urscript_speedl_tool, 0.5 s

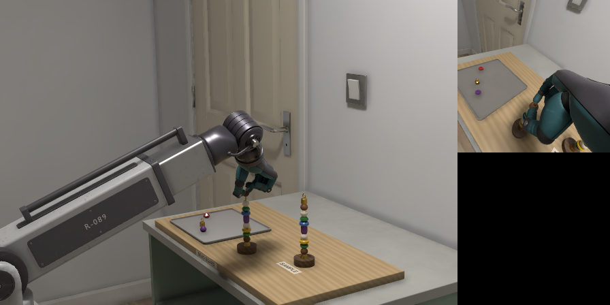R 28 456 1569, -27 94 21, 63 0 78, 0, tips 18 34 104, 19 59 104, 7 33 77, -8 30 70, -17 31 62. Base. Camera 615, -1 22 98, 100 3 0

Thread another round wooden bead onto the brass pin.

speedl(in_tool([-0.004, 0.001, 0.014, 0.00, 0.00, 0.00]), a=5)
rq_move(254)
set_thumb([0.000, 0.000, 0.000])
set_index([0.000, 0.002, 0.000])
set_middle([0.000, 0.000, 0.000])
set_ring([0.000, 0.000, 0.000])
set_little([0.000, 0.000, 0.000])
set_base([0.000, 0.000, 0.000])
